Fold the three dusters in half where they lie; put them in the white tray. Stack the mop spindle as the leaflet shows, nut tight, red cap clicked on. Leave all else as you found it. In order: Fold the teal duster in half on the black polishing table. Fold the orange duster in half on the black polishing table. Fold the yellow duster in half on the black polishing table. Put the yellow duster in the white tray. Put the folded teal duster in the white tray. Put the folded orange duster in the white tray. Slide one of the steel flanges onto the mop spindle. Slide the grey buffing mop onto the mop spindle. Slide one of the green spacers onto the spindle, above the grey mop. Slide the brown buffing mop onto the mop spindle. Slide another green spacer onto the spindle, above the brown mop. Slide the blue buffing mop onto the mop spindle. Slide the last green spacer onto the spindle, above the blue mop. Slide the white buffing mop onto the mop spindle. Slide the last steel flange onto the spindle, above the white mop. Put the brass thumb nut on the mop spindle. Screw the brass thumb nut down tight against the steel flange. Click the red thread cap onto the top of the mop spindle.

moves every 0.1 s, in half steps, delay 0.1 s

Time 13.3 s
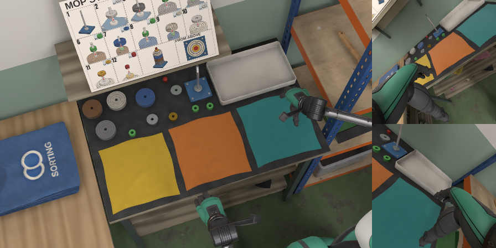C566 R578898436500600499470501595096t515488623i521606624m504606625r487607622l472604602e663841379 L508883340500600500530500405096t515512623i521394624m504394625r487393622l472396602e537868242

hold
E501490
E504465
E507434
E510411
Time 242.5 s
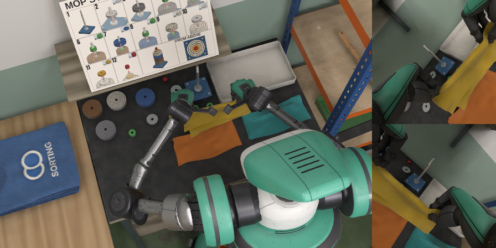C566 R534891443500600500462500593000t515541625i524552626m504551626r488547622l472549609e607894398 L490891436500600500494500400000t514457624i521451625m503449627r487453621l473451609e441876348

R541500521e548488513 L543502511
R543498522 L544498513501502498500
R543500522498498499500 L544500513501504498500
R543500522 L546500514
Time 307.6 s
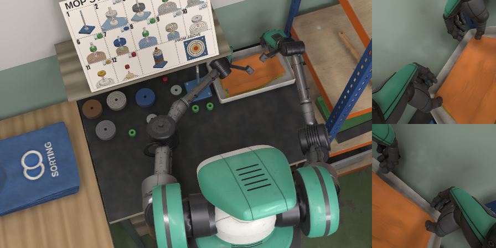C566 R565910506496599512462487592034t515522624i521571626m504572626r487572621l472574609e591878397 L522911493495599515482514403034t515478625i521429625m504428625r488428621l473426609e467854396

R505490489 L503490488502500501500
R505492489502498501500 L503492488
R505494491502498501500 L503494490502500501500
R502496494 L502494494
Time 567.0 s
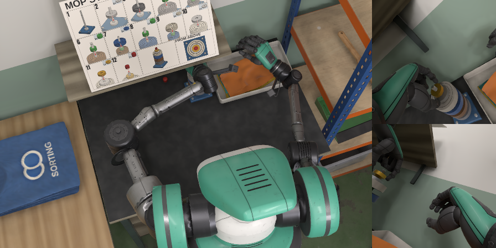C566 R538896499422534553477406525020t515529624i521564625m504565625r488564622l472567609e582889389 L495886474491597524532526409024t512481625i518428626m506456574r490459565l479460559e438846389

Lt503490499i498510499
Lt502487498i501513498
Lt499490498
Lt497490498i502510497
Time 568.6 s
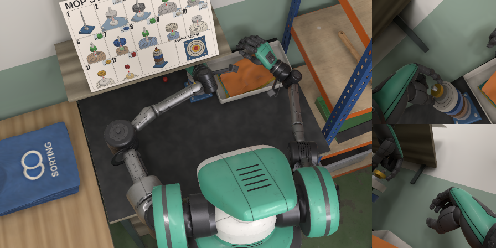C566 R538896499422534553477406525020t515529624i521564625m504565625r488564622l472567609e582889389 L495886474491597524532526409011t495473624i533437626m506456574r490459565l479460559e438846389

Lt516510500i485491500
Lt516507500i484494500
L500500500t510500499i490501499
Lt505493499i496508499
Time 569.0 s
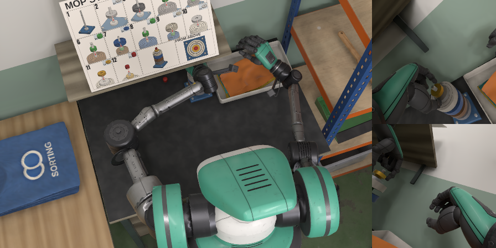C566 R538896499422534553477406525020t515529624i521564625m504565625r488564622l472567609e582889389 L495886474491597524532526409024t513481625i516429626m506456574r490459565l479460559e438846389

Lt502488498i500513498
Lt499489499i502512498
Lt498490499
Lt497490499i503510498
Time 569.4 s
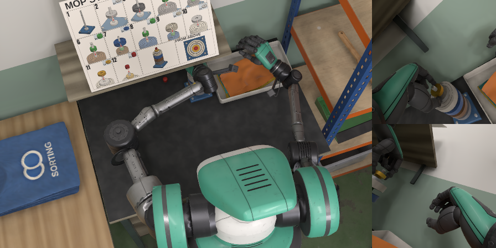C566 R538896499422534553477406525020t515529624i521564625m504565625r488564622l472567609e582889389 L495886474491597524532526409017t514477624i516434626m506456574r490459565l479460559e438846389

Lt496489498i504510497
Lt495489498i505511497
Lt495487498i506512497
Lt495486499i505513497
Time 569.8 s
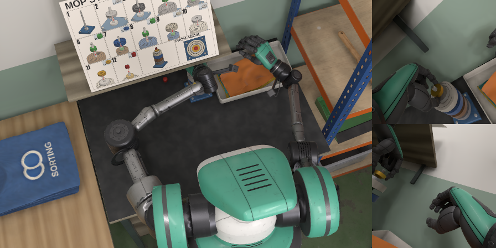C566 R538896499422534553477406525020t515529624i521564625m504565625r488564622l472567609e582889389 L495886474491597524533525409014t507475624i523435626m506456574r490459565l479460559e438846389

Lt497486499i503513497
Lt499486499i501513497
Lt495498500i503503500
Lt495501500i503500500
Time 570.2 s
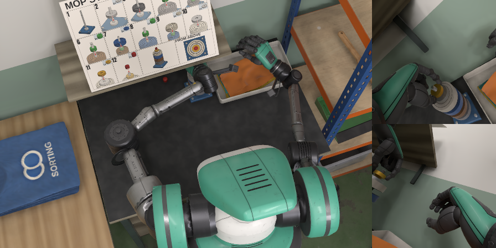C566 R538896499422534553477406525020t515529624i521564625m504565625r488564622l472567609e582889389 L495886474491597524533526409006t499469625i532440625m506456574r490459565l479460559e438846389

Lt495503500i503497501
Lt499505500i501496500
Lt506508500i495493500
Lt514509500i487491500
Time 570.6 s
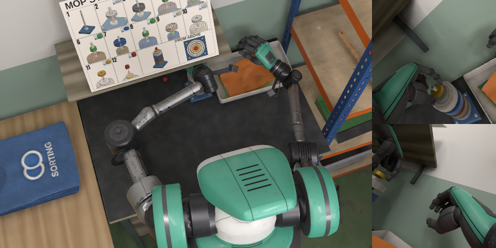C566 R538896499422534553477406525020t515529624i521564625m504565625r488564622l472567609e582889389 L495886474491597524532526409014t497474625i532435626m506456574r490459565l479460559e438846389

Lt517508500i483493500
Lt513503499i488498499
Lt506496499i494505499
Lt502490499i499511499
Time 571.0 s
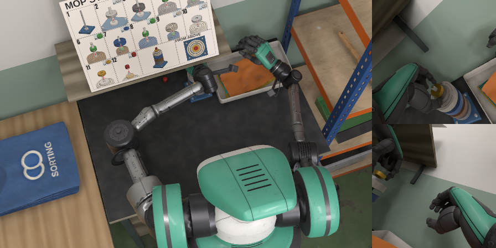C566 R538896499422534553477406525020t515529624i521564625m504565625r488564622l472567609e582889389 L495886474491597524532526409021t514480624i516430625m506456574r490459565l479460559e438846389

Lt501488498i500512498
Lt499490498i502511498
Lt498490499i503510498
Lt496490499i504511498
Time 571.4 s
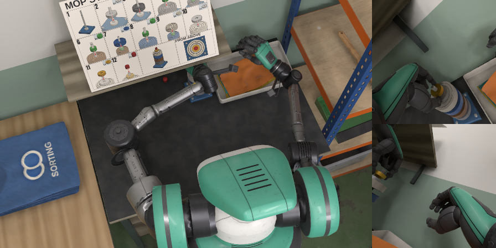C566 R538896499422534553477406525020t515529624i521564625m504565625r488564622l472567609e582889389 L495886474491597524532526409017t513477624i516434626m506456574r490459565l479460559e438846389

Lt495489498i505511497
Lt494488498i505512497
Lt495486499i505513497
Lt496486499i504513497
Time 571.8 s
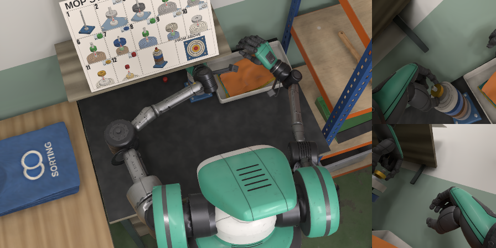C566 R538896499422534553477406525020t515529624i521564625m504565625r488564622l472567609e582889389 L495886474491597524533526409014t505474625i525435626m506456574r490459565l479460559e438846389

Lt498486499i502514497
Lt500487499
Lt495500500i503501500
Lt494503499i503498500
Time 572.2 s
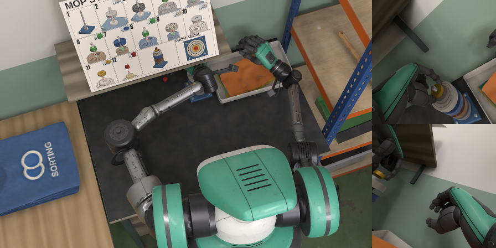C566 R538896499422534553477406525020t515529624i521564625m504565625r488564622l472567609e582889389 L495886474491597524533526409006t498469625i532440626m506456574r490459565l479460559e438846389

Lt496505500i503497500
Lt503507500i498494500
Lt511509500i490491500
Lt517509500i484492500
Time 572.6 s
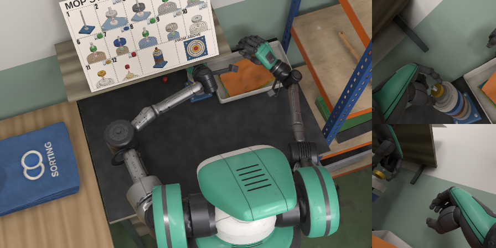C566 R538896499422534553477406525020t515529624i521564625m504565625r488564622l472567609e582889389 L495886474491597524532526409017t500476625i530433626m506456574r490459565l479460559e438846389

Lt515505500i485496500
Lt509499499i491502499
Lt504492499i497509499
Lt502488498i501513498
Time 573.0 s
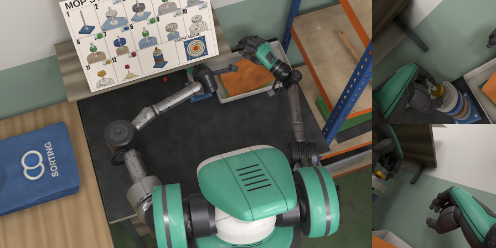C566 R538896499422534553477406525020t515529624i521564625m504565625r488564622l472567609e582889389 L495886474491597524532526409019t514478624i515432625m506456574r490459565l479460559e438846389

Lt499489498i502511498
Lt498490499
Lt496490499i503510498
Lt496489498i505511497
Lt495488498i506512497
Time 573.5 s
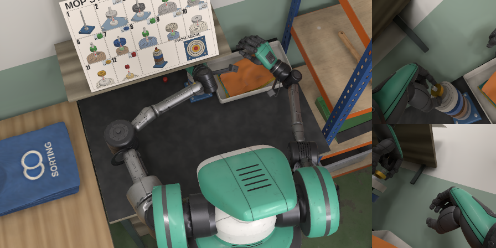C566 R538896499422534553477406525020t515529624i521564625m504565625r488564622l472567609e582889389 L495886474491597524532526409017t512476625i517433626m506456574r490459565l479460559e438846389

Lt494487498i505513497
Lt495486499i504513497
Lt497486499i502514497
Lt499487499i500514497
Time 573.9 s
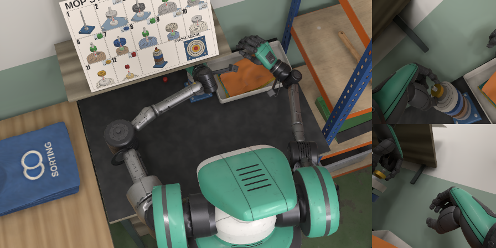C566 R538896499422534553477406525020t515529624i521564625m504565625r488564622l472567609e582889389 L495886474491597524533526409011t502472624i528437626m506456574r490459565l479460559e438846389

Lt496499500i503503500
Lt495502500i503499500
Lt495504500i503497500
Lt500506500i500495500
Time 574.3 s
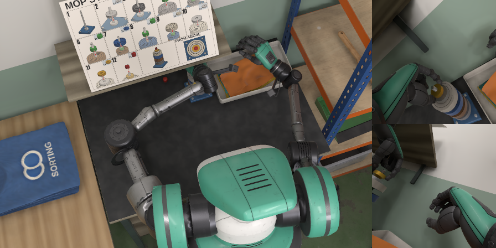C566 R538896499422534553477406525020t515529624i521564625m504565625r488564622l472567609e582889389 L495886474491597524532526409009t496471625i533439626m506456574r490459565l479460559e438846389

Lt508508500i493492500
Lt515509500i486492500
Lt517507500i484494500
Lt511502500i489500500
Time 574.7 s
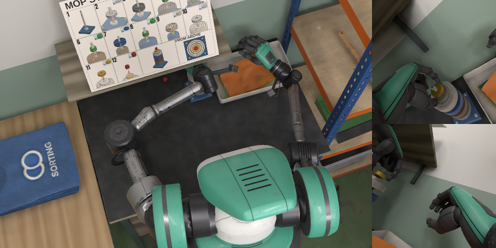C566 R538896499422534553477406525020t515529624i521564625m504565625r488564622l472567609e582889389 L495886474491597524532526409022t506480625i523430626m506456574r490459565l479460559e438846389

Lt506494499i496506499
Lt502489498i500512498
Lt502488498i501512498
Lt498490499
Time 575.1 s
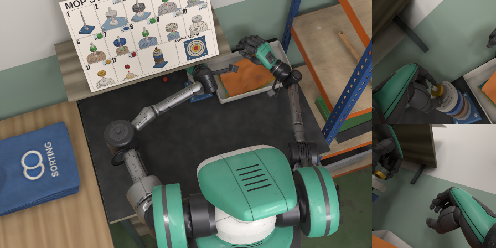C566 R538896499422534553476406525020t515529624i521564625m504565625r488564622l472567609e582889389 L495886474491597524532526409018t514477624i516433626m506456574r490459565l479460559e438846389

Lt497490499i503510498
Lt496489498i504511497
Lt495488498i506511497
Lt494487498i505512497
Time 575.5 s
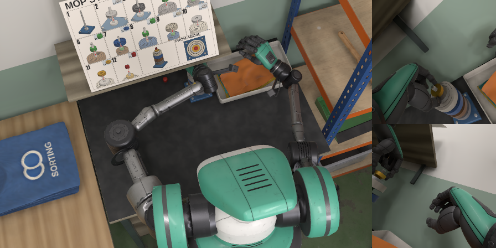C566 R538896499422534553477406525020t515529624i521564625m504565625r488564622l472567609e582889389 L495886474491597524532526409016t510476625i520434626m506456574r490459565l479460559e438846389

Lt495486499i505513497
Lt497486499i503514497
Lt499486499i501514497
hold
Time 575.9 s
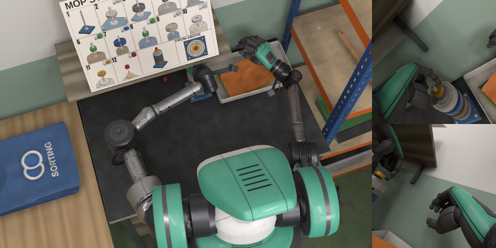C566 R538896499422534553477406525020t515529624i521564625m504565625r488564622l472567609e582889389 L495886474491597524533526409008t501470625i530439626m506456574r490459565l479460559e438846389

Lt495500500i503501500
Lt494504500i503497500
Lt496505500i502496500
Lt504508500i496493500
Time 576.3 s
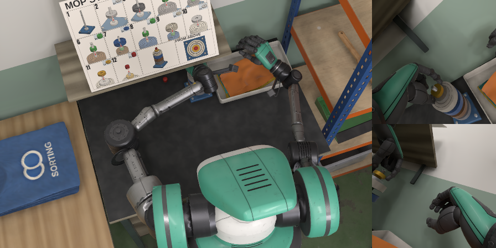C566 R538896499422534553477406525020t515529624i521564625m504565625r488564622l472567609e582889389 L495886474491597524532526409011t494473624i534437626m506456574r490459565l479460559e438846389

Lt513509500i489492500
Lt518509500i484493500
L500500500t514504500i487497500
Lt508497499i493503499
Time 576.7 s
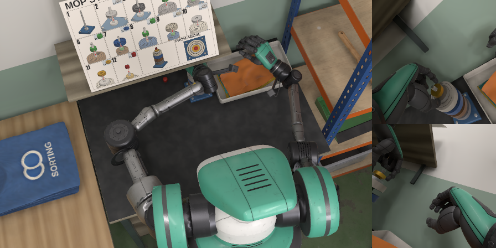C566 R538896499422534553477406525020t515529624i521564625m504565625r488564622l472567609e582889389 L495886474491597524532526409024t512481625i518429626m506456574r490459565l479460559e438846389

Lt503490499i498510499
Lt501487498i500513498
Lt498489498i501511498
Li503510497
Lt497490498i504511497
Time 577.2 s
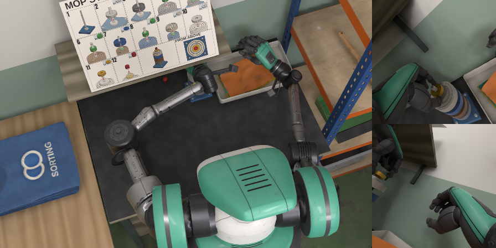C566 R538896499422534553477406525020t515529624i521564625m504565625r488564622l472567609e582889389 L495887474491597524532526409017t514477624i515433626m506456574r490459565l479460559e438846389

Lt495489498i505511497
Lt494488498i505512497
Lt494486499i505513497
Lt496486499i504514497
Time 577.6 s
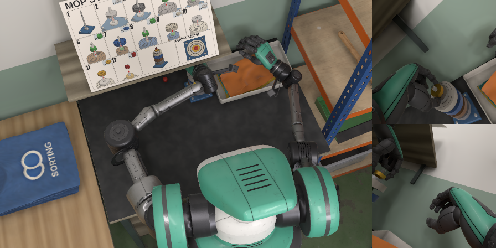C566 R538896499422534553477406525020t515529624i521564625m504565625r488564622l472567609e582889389 L495887474491597524533525409015t507475624i523435626m506456574r490459565l479460559e438846389

Lt498486499i502514497
Lt500487499i500513497
Lt495499500i503502500
Lt494502500i503498500
